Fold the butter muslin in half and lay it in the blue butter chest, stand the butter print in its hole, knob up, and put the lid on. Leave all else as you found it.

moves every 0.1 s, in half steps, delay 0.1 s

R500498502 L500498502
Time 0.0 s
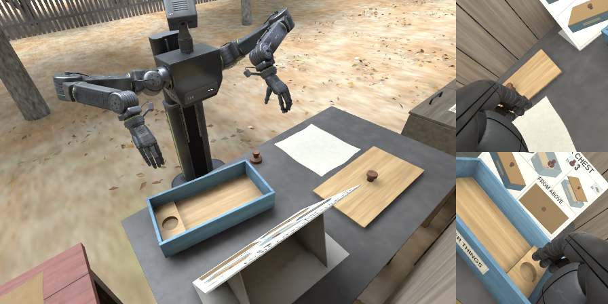C540 R428631407500600500561500421081t513490603i518589604m503590605r489590602l476588586e348586461 L539622462500600500439500579081t513510603i518411604m503410605r489410602l476412586e557566549

R502498504500500498500
R510498508506504490500
R524498518516512478500 L500500504
R542496528530520460500
R562490538546530442500e500530490
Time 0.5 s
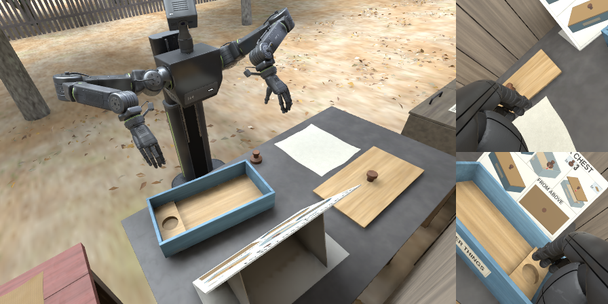C540 R429631407504600503559500420081t513490603i518589604m503590605r489590602l476588586e347586461 L539622462500600500439500579081t513510603i518411604m503410605r489410602l476412586e557566549

R580480546564538426500e498540488
R596462552584546412500e500546484
R606440552606554402500e504546480 L500498502
R610416544628560394500e510550474
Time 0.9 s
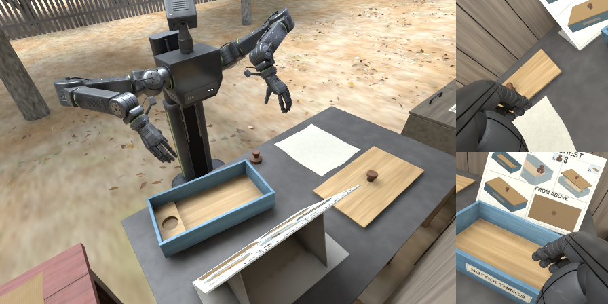C540 R442629415542586528544508411081t513490603i518589604m503590605r489590602l476588586e347592460 L539623462500600500439500579081t513510603i518411604m503410605r489410602l476412586e557566549

R608396532652562392500e518552466
R598382514674562392500e522550462
R586378490694558396500e528546456
R572386468712552404500
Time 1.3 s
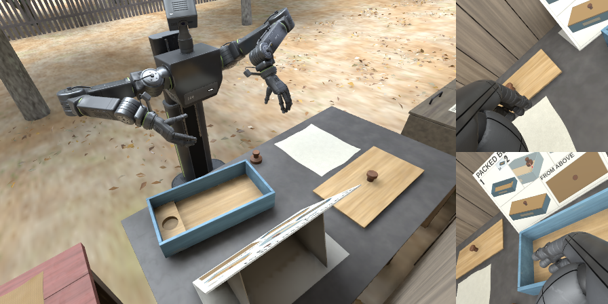C540 R463608421590500543533562429081t513490603i518589604m503590605r489590602l476588586e350601454 L539622462500600500439500579081t513510603i518411604m503410605r489410602l476412586e557566549

R562408448726544412500
R556438436734534420500e550522448 Le500500500
R554474432738528428500
R556510438740526436500
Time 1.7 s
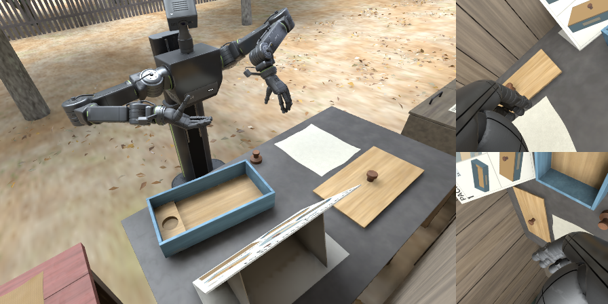C540 R473592411577440476563576513081t513490603i518589604m503590605r489590602l476588586e357606446 L539622462500600500439500579081t513510603i518411604m503410605r489410602l476412586e557566549

R560544452742526446500e560482450 Le500500498
R556570472728528456500e558472456 Le500500498
R548580494712532466500e554460464
R538586510696538474500e552458468
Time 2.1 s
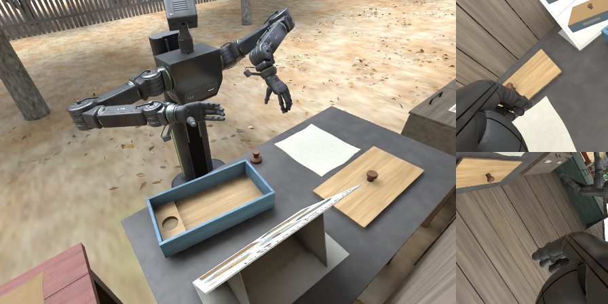C540 R481600400556500417583495556081t513490603i518589604m503590605r489590602l476588586e366603439 L540622462500600500439500579081t513510603i518411604m503410605r489410602l476412586e557566549

R526586522678544480500e544452476
R516580530658548488500e542454480
R504570534636552492500e538454486
R498558534614550498500e530456490
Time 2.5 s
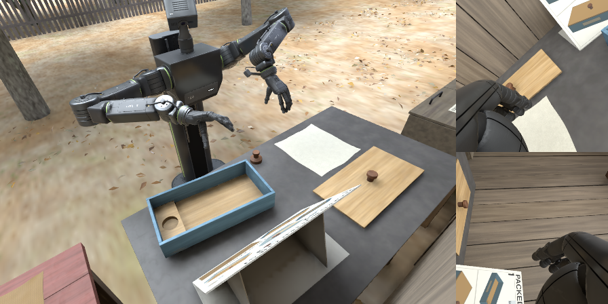C540 R485617404542569441587451504081t513490603i518589604m503590605r489590602l476588586e373596435 L540622462500600500439500579081t513510603i518411604m503410605r489410602l476412586e557566549

R492546530592548500500e526458494
R490534526572540502500e522466496
R490522520550532504500e516472498
R492514514532520502500e510480500
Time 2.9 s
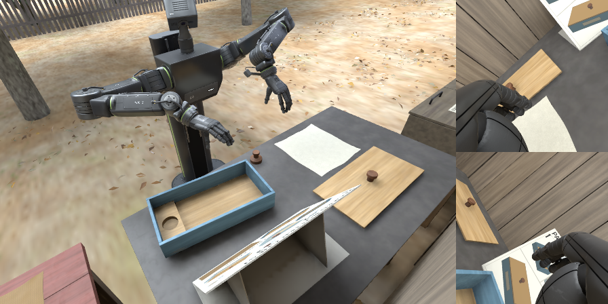C540 R484625409531592475582460459081t513490603i518589604m503590605r489590602l476588586e376590435 L540622462500600500439500579081t513510603i518411604m503410605r489410602l476412586e557566549

Re506490500
hold
hold
hold
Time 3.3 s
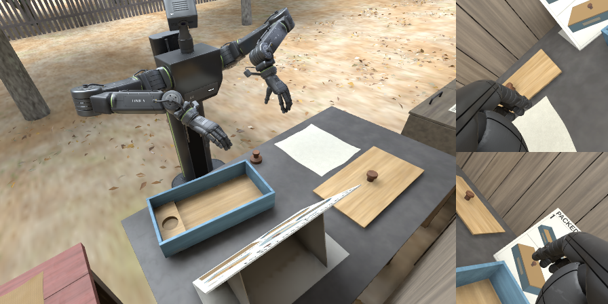C540 R483627411529594482579466450081t513490603i518589604m503590605r489590602l476588586e376589435 L540622462500600500439500579081t513510603i518411604m503410605r489410602l476412586e557566549

R500498502
hold
hold
R500496504
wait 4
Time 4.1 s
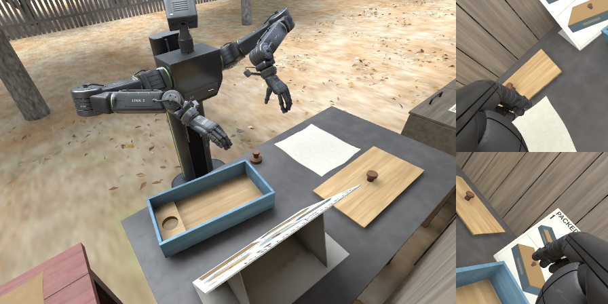C540 R483626411529594482579466450081t513490603i518589604m503590605r489590602l476588586e376589435 L540622462500600500439500579081t513510603i518411604m503410605r489410602l476412586e557566549

B501504500
B502514499
B504527498
B507541497
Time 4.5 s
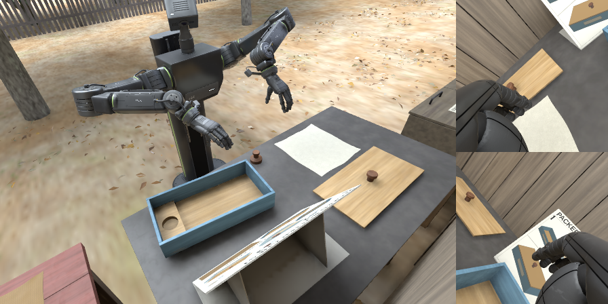C540 R485626412530594482579465449081t513490603i518589604m503590605r489590602l476588586e378589436 L541622463500600501439500579081t513510603i518411604m503410605r489410602l476412586e559566550

B509552496
B510560495
B511563495
B511564495
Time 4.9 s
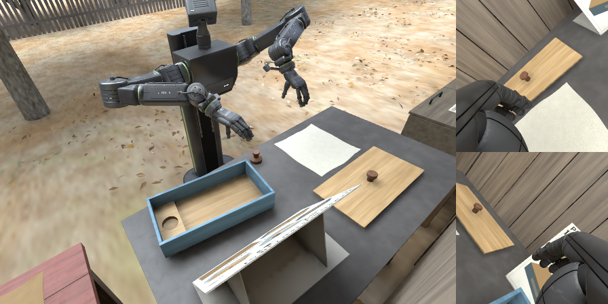C540 R505626422529594482579466449081t513490603i518589604m503590605r489590602l476588586e395588446 L562623473500600500440500580081t513510603i518411604m503410605r489410602l476412586e577566559

B510561495
B509555496
B508545497
B506533497
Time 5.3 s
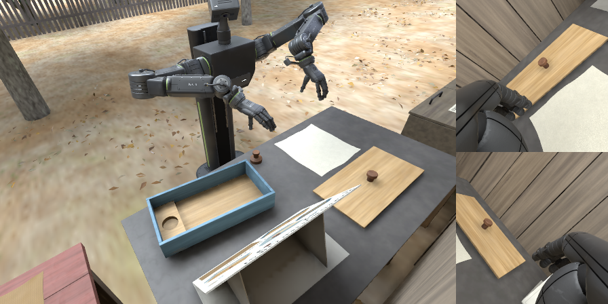C540 R527626434528594481578466448081t513490603i518589604m503590605r489590602l476588586e420589461 L585623484499600500441500581081t513510603i518411604m503410605r489410602l476412586e604566570

R492500498500500500500 B503520498
hold
hold
hold
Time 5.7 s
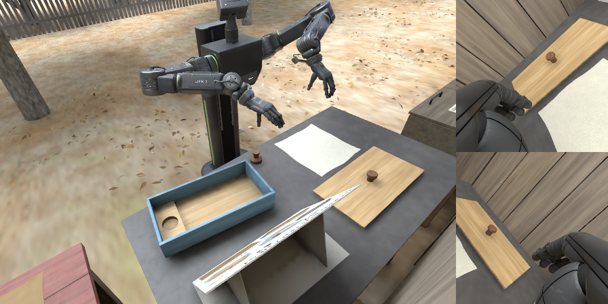C540 R530626436528594481578466447081t513490603i518589604m503590605r489590602l476588586e424589464 L588622486500600500441500581081t513510603i518411604m503410605r489410602l476412586e608566572

hold
hold
hold
hold
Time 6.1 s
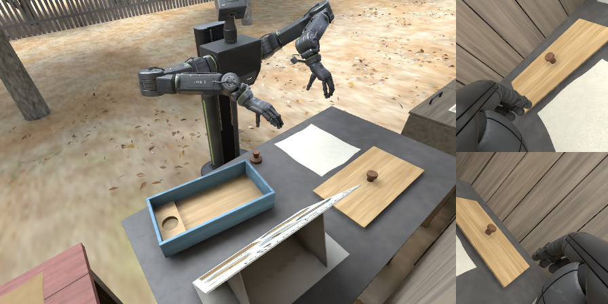C540 R530626436528594481578466447081t513490603i518589604m503590605r489590602l476588586e424589464 L588622486500600500441500581081t513510603i518411604m503410605r489410602l476412586e608566572

hold
hold
Lm500503500
Li498500500m500520498r500513501l500504502
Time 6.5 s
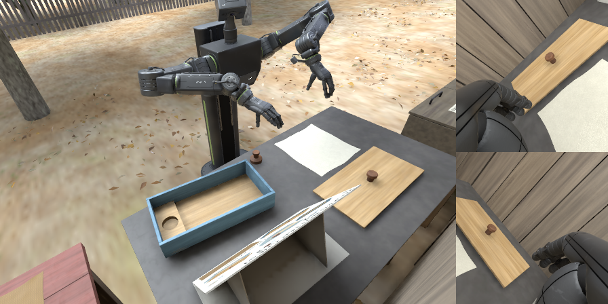C540 R530626436528594481578466447081t513490603i518589604m503590605r489590602l476588586e424589464 L588622485500600500441500581081t513510603i518411604m503411605r489410602l476412586e608566572

Li496500500m501543484r500537494l502524506
Li496500500m502547463r502553471l505549493
Li497500500m501530463r502541456l506550469
Lm501511477r502519464l504528462
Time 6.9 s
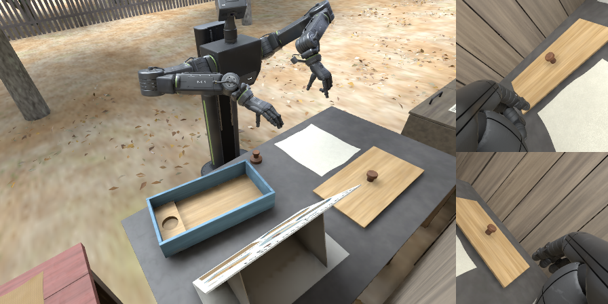C540 R530626436528594481578466447081t513490603i518589604m503590605r489590602l476588586e424589464 L588622485500600500441500581062t513510603i514411604m505461573r491464576l481461580e608566572

Lm500502492l501506471
Lm500501495l500499489
Lr500499496l500500496
Rm500497500
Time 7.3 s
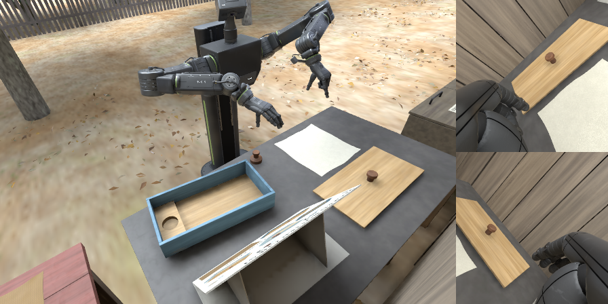C540 R530626436528594481578466447081t513490603i518589604m503590605r489590602l476588586e424589464 L588622485500600500441500581061t513511603i513411604m505464563r491467558l482467551e608566572

Ri498500500m500480498r500487501l500496502 Ll500500499
Ri496500500m501457483r500463494l502476506 Lr500500499
Ri496500500m502453463r502447471l505451493
Ri497500500m501470463r502459456l506450469
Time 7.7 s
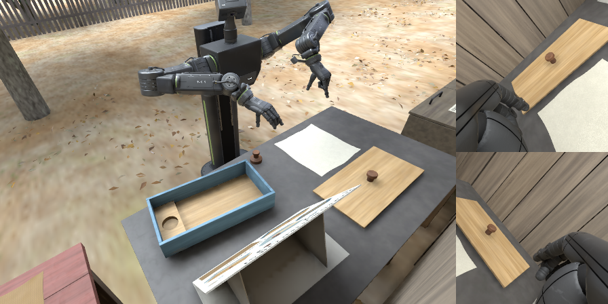C540 R530626436528594481578466447066t513490603i514589604m504547589r489552595l478561591e424589464 L588622485500600500441500581061t513511603i513411604m505464562r491466556l482467550e608566572

Rm501489477r502483463l504472462
Rr501497483l501494471
Rm500499495l500501489
R502500502r500500496l500500496 L500500502
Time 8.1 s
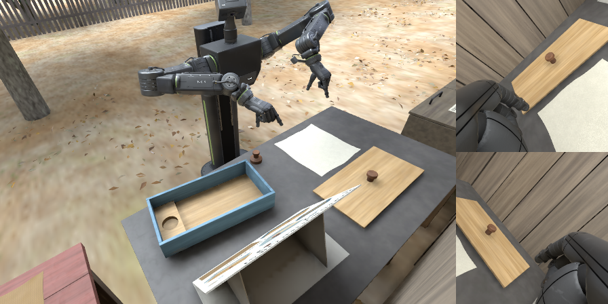C540 R530626436528594481578466447061t513489603i513589604m505537565r492534559l482533552e424589464 L588622485500600500441500581061t513511603i513411604m505464562r491466556l482467550e608566572

R516510508502504504500 L508514498
R536526514504510508500r500500497l500500499 L518534490
R562548522508518512500 L530560482500502500500
R586564528512522516500 L542580476
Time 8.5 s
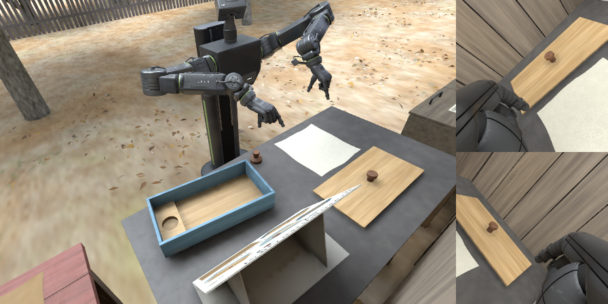C540 R534630437524595482577470443061t513489603i513589604m505536562r492534555l482533550e430587461 L590627484500600500441500581061t513511603i513411604m505464562r491466556l482467550e609569571

R600576532516526518500e650482462 L548592472e516548474
R606580534516528518500e664490472 L550598470498502500500e514550470
R606582536518530518500e668500482 L550600468498504500500e512552468
R606582536518528518500e668514494 L548604470e510558466
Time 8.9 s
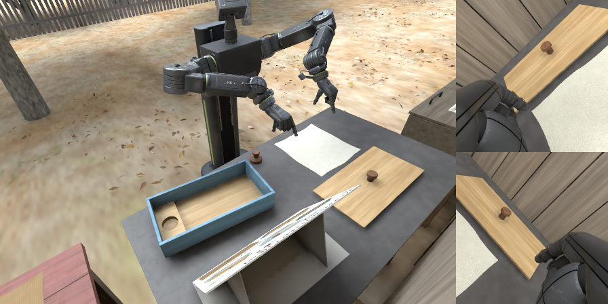C540 R550643442512599488569483430061t513489603i513589604m505536562r492534555l482533550e455585456 L598642479499600501443499582061t513511603i513411604m505464562r491466556l482467550e612576566

R602586534518528516500e658528504 L544608474e510564466
R594594532516526514500e646542512 L538610478498502498500e506564466
R576604526512522510500e620556514 L528610482e504564466
R554614520510516506500e592566514 L520606488e502562468
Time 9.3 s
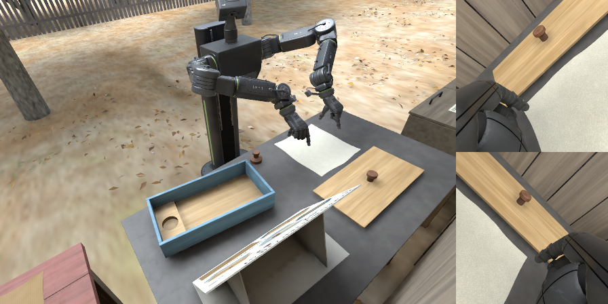C540 R566658447502600497559497419061t513489603i513589604m505536562r492534555l482533550e479590457 L605660474500600500444500583061t513511603i513411604m505464562r491466556l482467550e613586561

R530606512 L510594494
R514588506 L504576498
R502556504 L500550500e504546492
R498528502 Le502530494
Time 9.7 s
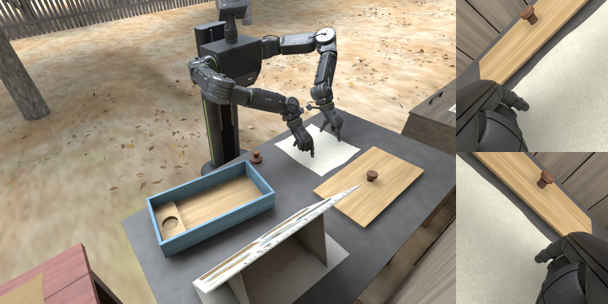C540 R570673449500600500556500417061t513489603i513589604m505536562r492534555l482533550e487599458 L606673473500600500444500583061t513511603i513411604m505464562r491466556l482467550e613594558

R498510502 L498508502498500498500
hold
hold
hold
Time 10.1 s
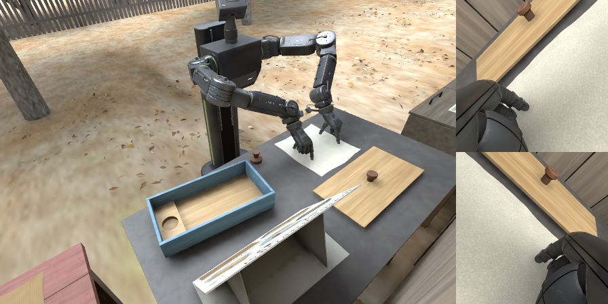C540 R570675449501600500556499417061t513489603i513589604m505536562r492534555l482533550e487600458 L606675473501600499444501583061t513511603i513411604m505464562r491466556l482467550e614596558

hold
hold
R496498500
hold
L498498502
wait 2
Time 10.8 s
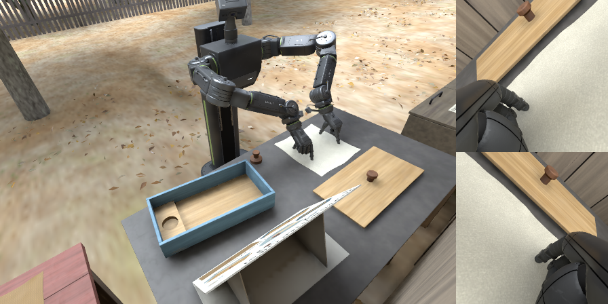C540 R570675449501600500556499417061t513489603i513589604m505536562r492534555l482533550e487600458 L606675474501600499444501583061t513511603i513411604m505464562r491466556l482467550e614596558

R498502500 L498500502
R498510500 L498508502
R498514500 L498514502
R498514502 L498514500
R498512502 L498510500
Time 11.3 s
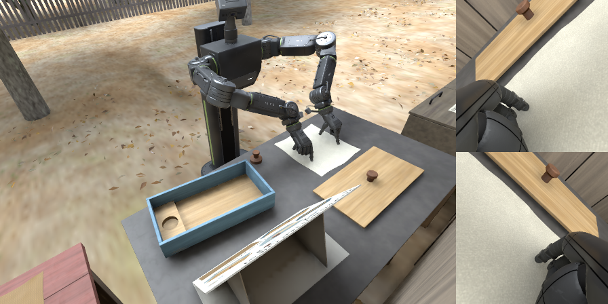C540 R570676449501600500556499417061t513489603i513589604m505536562r492534555l482533550e487601458 L606676473501600499444501583061t513511603i513411604m505464562r491466556l482467550e614597558

R498512502 L498510502
R498510500
hold
hold
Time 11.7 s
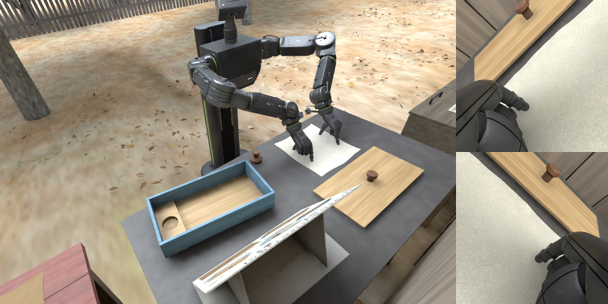C540 R570676449501600500556499417061t513489603i513589604m505536562r492534555l482533550e487602458 L606676473500600500444500583061t512511603i513411604m505464562r491466556l482467550e614597557

Rt500504501i500496501 L500508502t501496501i500504501
R498508502t500505501i500495501 L500506502t501495501
R498506502 Li500505501
Rt500510502i500490502 Lt501490501i500509501
R498506500498500500500t500511502i500489502 L500504500i500509501
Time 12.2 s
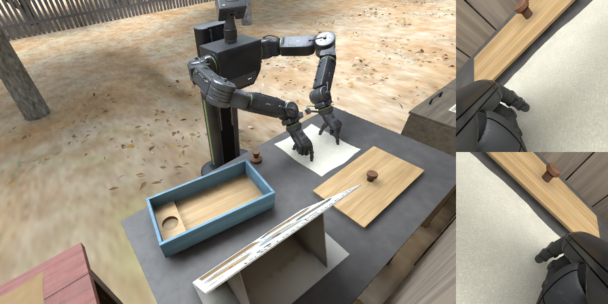C540 R570676449501600500556499417060t512489603i513588604m505536562r492534555l482533550e487602458 L606676474500600500444500583060t512511603i513413604m505464562r491466556l482467550e614597557

L500504500t501494502i500509501
Rt500505502i500492501 Li500509501
Rt500504501i500493500 Li500509501
Ri500493500
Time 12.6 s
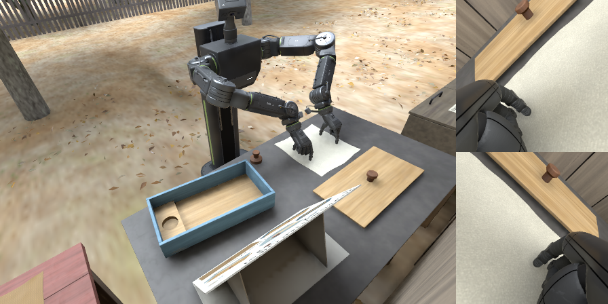C540 R570676449501600499556499417056t512491603i512582605m505536562r492534555l482533550e487602458 L606676474500600499444501583054t512508604i512420605m505464562r491466556l482467550e614597557

R498506502t500504501i500492501 Lt500497501i500507501
Ri500491501
Ri500491501 L498506502
Rt500506502i500496501
R498508502t500515503i501488501m500500499r500500499l500500499
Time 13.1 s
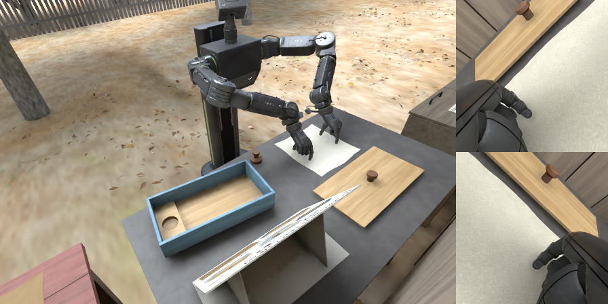C540 R570676449501600499556499417055t512490603i512578605m505536562r492534555l482533550e487602458 L606676473501600499444501583053t512509604i512422605m505464562r491466556l482467550e614597557

Rt501522503i502481500m500500497r500500497l501500498 L498504504
R498508500t501526502i502476499 Lt501491502i501507501r500500499l500500499
R498508500t501523502m500500497l501500498 L500506502t501484503i501514500m500500498r500500497l501500498
Rt502524499i502483497m500500497r500500498l501500498 Lt501477503i502521499m500500497
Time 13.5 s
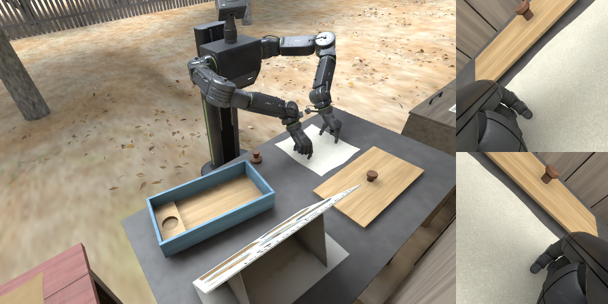C540 R570675449501600499556499417039t512499605i513564605m505536559r492534553l483533549e487601458 L606676474501600499444501583050t512506604i512425606m505464562r492466555l482467550e614597558

Rt502525498i501488497r500500498 Lt501477502l501500498
R500508496t502525497i501492498m501500497r500500498l500500498 Lt501476499i501517497m500500497r500500498l501500498
Rt502523497i500494499r500500498l500500498 Lt502475498i501511497r500500498
R502508494t502522496i501493498m500500498r500500498l500500498 L504508496t502476497i501508497m500500497r500500498l500500498
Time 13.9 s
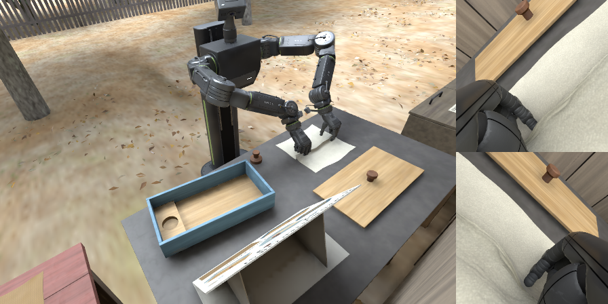C540 R569675450500600500556500417019t512511605i515549602m505536556r492533551l483533546e487602458 L605675474500600500444500583031t512498606i514446604m505464558r492466552l483467547e614597557

Rt502522496i501491498m500500498r500500498l500500498 L504506496t502476497i501506498r500500498l500500498
Rt502519496i501492498m500501498r500501498 Lt502477497i500505499m500500497r500500498
Rt501515496i500493498l500501499 Lt502477496i500507499r500500498l500500498
R500506500t501513497i501493498m500501499 L502504498t502478495i501508498m500500498r500499498
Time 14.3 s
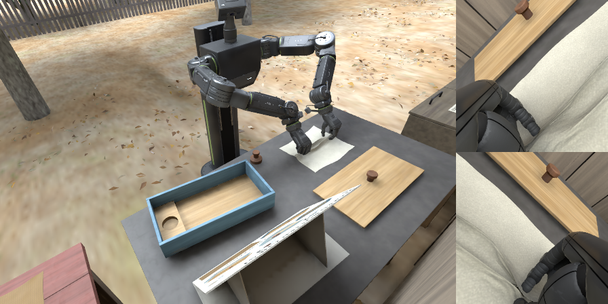C540 R569676449500600499556499417002t513525603i515542601m506537554r492534549l482533544e487602458 L606675474500600500444500583016t512487604i515453601m505464556r492466550l482467545e614597557

Rt501513496i501492497r499501499l500501499 Lt502482496i501508498m500499498l500499499
R498508500t502514496i502491497l500501499 L500502500t502487497i501507498r500499499l500499499
Rt502515495i502490496 L498502500t501489497i501507498r500499499
R498506500r500501499 L498504500t501488496i501509497l500499499
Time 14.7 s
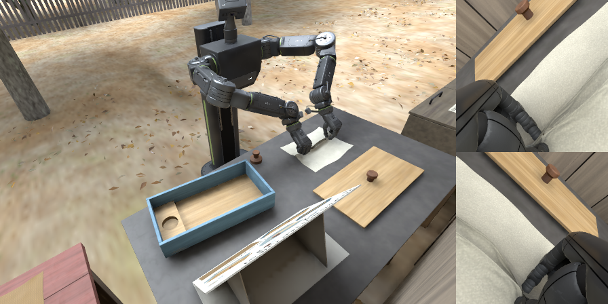C540 R570676449501600499556499417001t513526603i516542602m506538553r491535547l482534543e487601458 L606676474501600499444501583000t513472603i515458601m505463553r492465548l482466544e614597558

Rt501516495i499489495 L500506500t501487496
Ri496492496 Lt502486496i502510497r499499499
Rt501516495i496491496r500501500 L500506502i502510496
Rt503517495i499489495 Lt502485495i502511496
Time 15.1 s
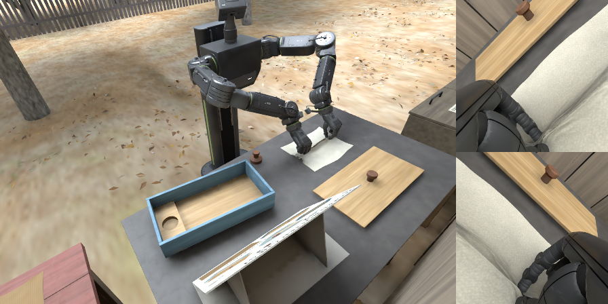C540 R570675449501600499556499417000t510527603i516541602m506538553r492536547l482535543e487602458 L606675474501600499444501583000t514473603i517459602m505463553r491464547l482465543e614597558

Lt500484494
Rt503518494i499488495 Li500511495
Lt502483494i502512495
hold
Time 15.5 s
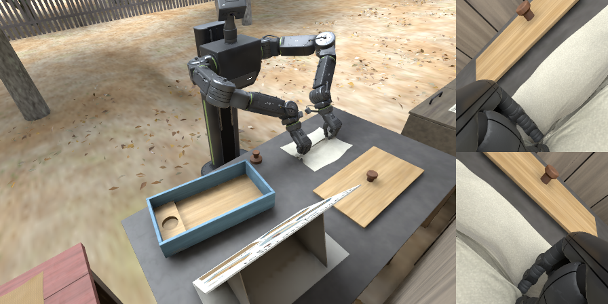C540 R570675449501600499556498417000t511527604i518540603m506538553r492536547l482535543e487601458 L606675473501600499444501583000t512473603i515460602m505463553r491464547l482465543e614597558

Rt504519493i501487493 Lt502482494
Rt504520493 Lt502481494i502512494
Ri501487493
Li502513494
